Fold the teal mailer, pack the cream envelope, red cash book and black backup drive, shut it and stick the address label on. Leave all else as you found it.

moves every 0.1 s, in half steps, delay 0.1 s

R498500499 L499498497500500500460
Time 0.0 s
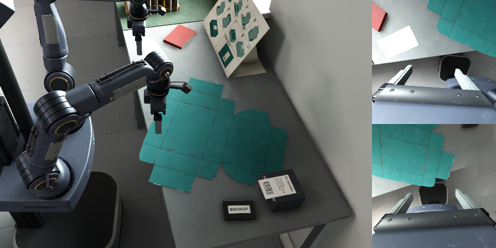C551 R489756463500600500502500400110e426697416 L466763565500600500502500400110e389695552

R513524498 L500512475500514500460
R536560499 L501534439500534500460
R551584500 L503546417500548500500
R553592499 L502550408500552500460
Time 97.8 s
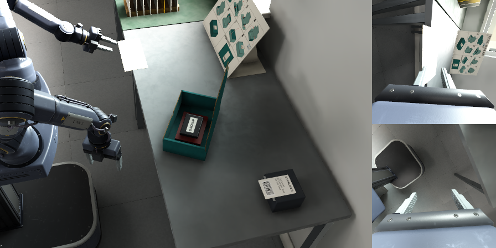C551 R444790437500600500597500476089e409670402 L430807611584550522548414513036e316736608

L513552504
L517550506
L527540507
L539526509
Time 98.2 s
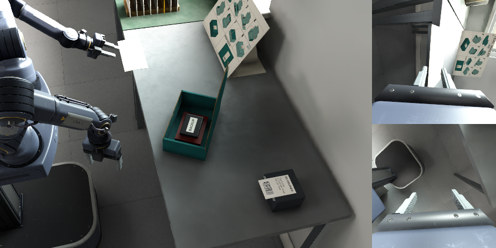C551 R444790437500600500597500476089e409670402 L433817612584550522548413513036e318747609

L546512513
L547502512500500500464
L532494506
L510490501
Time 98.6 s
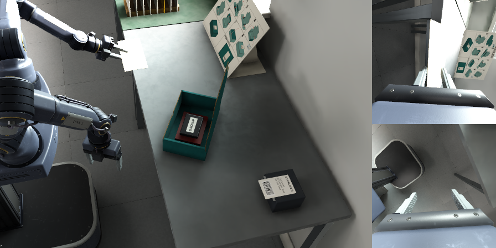C551 R444790437500600500597500476089e409670402 L443821615584550522548413513036e328751612

L500484500
L500478500
L502472501
L503468499
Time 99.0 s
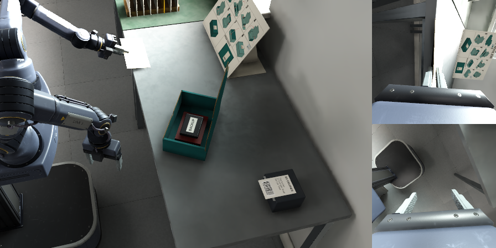C551 R444790437500600500597500476089e409670402 L445818616584550522548414513002e330748613

L504466499
L502470501
L500482500
L501492498
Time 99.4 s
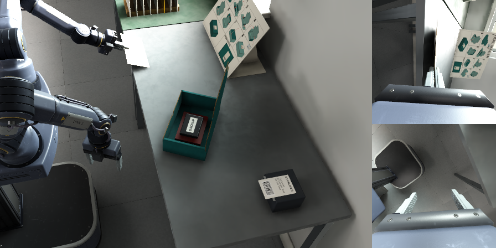C551 R444790437500600500597500475089e409670402 L446812616584550522549414513002e331741614

hold
hold
L499450497
L503406491
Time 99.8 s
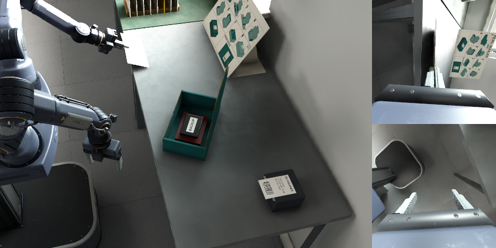C551 R444790437500600500597500476089e409670402 L446811616584550522549414513002e332740614

L520408465500504500500
L543432436500508500500
L555452417500512500500
L560466408500512500500
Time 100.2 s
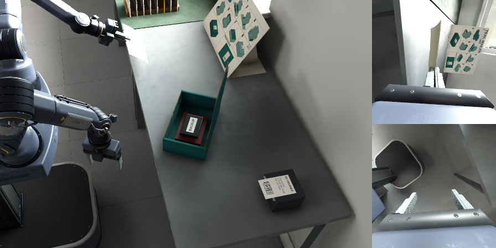C551 R444790437500600500597500475089e409670402 L451794609584550520549414512002e338721612

L558476410502512501500
L558476408502514501500
L558476408500512500500
L562474405500512500500
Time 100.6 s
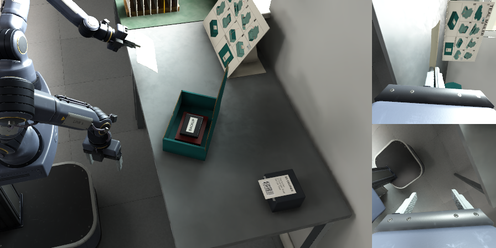C551 R444790437500600500597500476089e409670402 L464788589585551512550414506002e355715611

L560474404499514502500
L558476408499514502500
L558480408500512500500
L562484405500512500500e583500467
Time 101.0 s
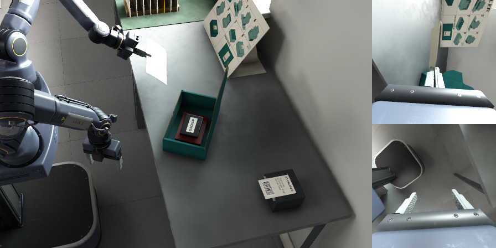C551 R444790437500600500597500476089e409670402 L477783569586552503552414502002e374710606

L558490408500512500500e580504464
L561492407500514500500e582506456
L562496405502514501500e581510453
L560498404502512501500e576512450
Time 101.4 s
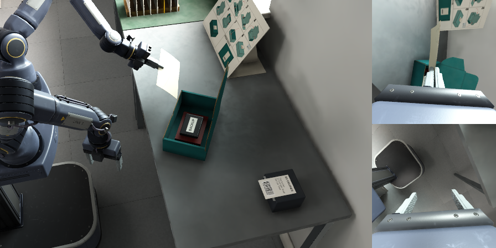C551 R445789437500600500597500475089e409670402 L491781548585552495552414497002e392710597

L560498404500512500500e574510443
L561498407500512500500e569508439
L561496407500514500500e564510435
L559498406499514502500e559510431
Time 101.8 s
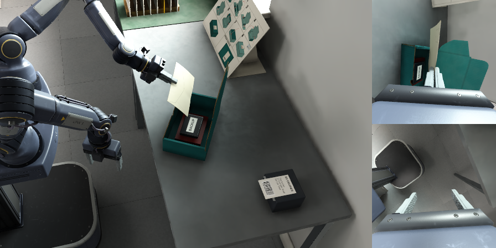C551 R445790437500600500597500476089e409670402 L504781527584552488552415492002e408712585

L558496408500512500500
L555496413500512500500
L533498446
L510498482
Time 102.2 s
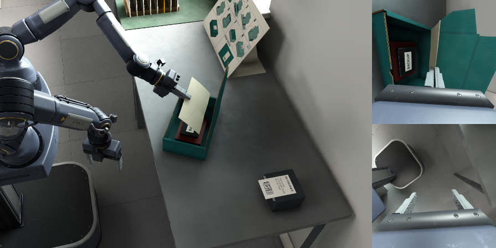C551 R445790437500600500597500475089e409670402 L517781507582553480552415487002e420714569

hold
hold
L497498501
hold
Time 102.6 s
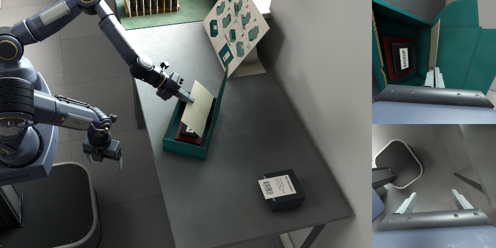C551 R444790437500600500597500475089e409670402 L519781505582553479552415487002e421714567

L497498501
L497498503
hold
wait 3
L502530501
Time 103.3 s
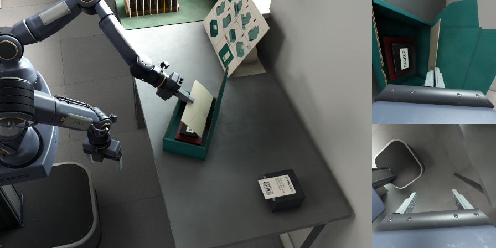C551 R445790437500600500597500475089e409670402 L519781505582553479552415487002e421714567

L507560498500502500500
L506572500501502503500
L500572500503502505500
L487570502504502514500e514524484
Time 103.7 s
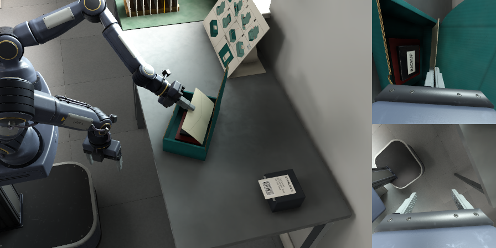C551 R445790437500600500597500476089e409670402 L520794505581555479553416486002e424723567

L477566505506500525500e515488463
L477550505509500530500e515460444
L484530505508500528516e511450436
L488520504506500525500e508462444
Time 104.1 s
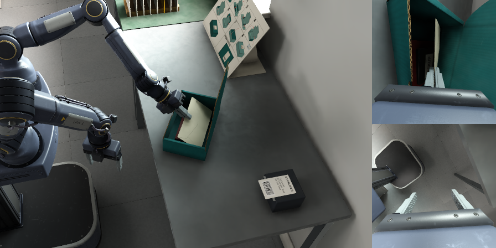C551 R445790437500600500597500476089e409670402 L517807505570569481567428482002e427722560

L491512503506498521500e508486465
L491510501506498521500e506508487
L489508501504500518500e506518500
L489504501502502513500e503512503
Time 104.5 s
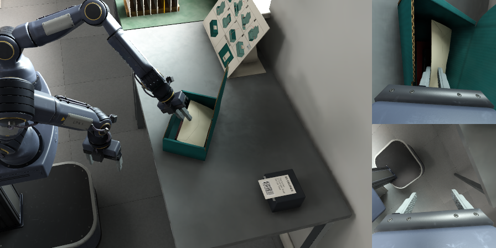C551 R445790437500600500597500476089e409670402 L516810506558580485577440480018e428718552

L491496501e499500502
L482480504502500507500e494490511
L468462508504500514500
L470448509504500514500
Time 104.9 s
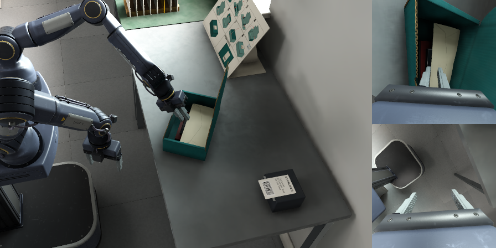C551 R445790437500600500597500475089e409670402 L512807507552584486581446478018e428718554

L479442506502500511500
L484440503502500511500
L486444504502500511500
L491464501502500507500
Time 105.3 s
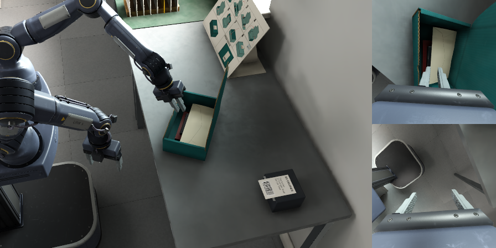C551 R445790437500600500597500475089e409670402 L508795508544589488586454477018e424711557

hold
hold
hold
R521474532500494500460 L489492515510516489482
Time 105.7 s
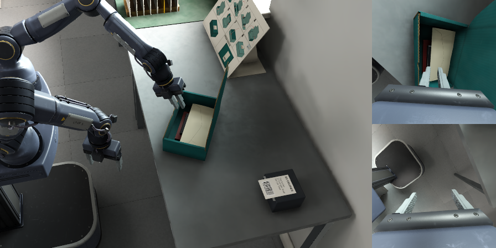C551 R445790437500600500597500476089e409670402 L508792508542590488587456477018e424710557

R544448563500486500460 L480486527522534480500
R553438575500482500460 L476484534525542477500
R554440573500484500500 L476484532523542476500
R553440575500484500460 L474484533523542476500
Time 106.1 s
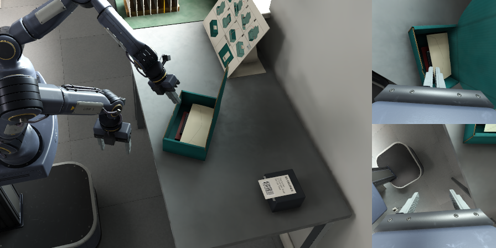C551 R454779449500600500599500485071e412671404 L504790513552584489571450450000e419704561

R553440575500484500460 L474484533522542478500
R554440573500484500460 L473484535522544478500
R554442573501482498460 L473484535522544478500
R553440575501482498460 L471484537523544480500
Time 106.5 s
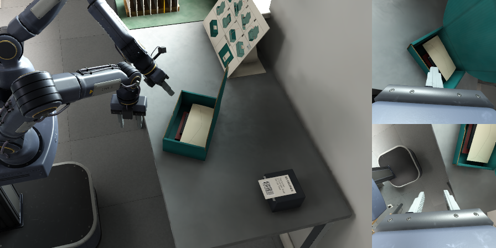C551 R466766465500600500600500498042e420673410 L499786521562576484540451423000e412697568

R553440575500484500465 L469484536523544480500
R554440573500484500500 L469486536523544480500
R552442572501484498500 L471486537523544482500
R554440573501484498500 L470486538524546485500
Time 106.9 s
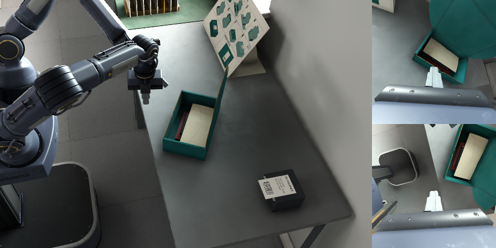C551 R479753482500600500599500511000e430678420 L493783529567570475505463407000e403693575

R554440573500484500500 L470484538524546485500
R556440572500482500500 L471484537524544485500
R549446567501484498500 L471488537526544486500
R528466541 L471488537527544488500
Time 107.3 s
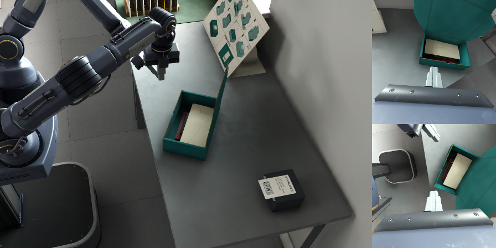C551 R491740497499600500597501523000e439685436 L487780537564568465469482407000e397684573

L469488536528544491500
R501498496 L470488534528546492500
L471488535528546492500e492484485
R499500497500498500500 L473488535529544495500e495486484
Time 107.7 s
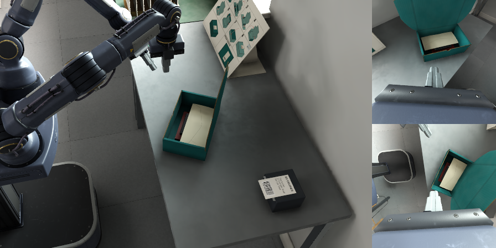C551 R493738501500600500597500525000e440688444 L481778546556572459438503421000e392680572

L474488533530544498500
L474490533530544499500
L474490533529544501500
L472490533528544503500
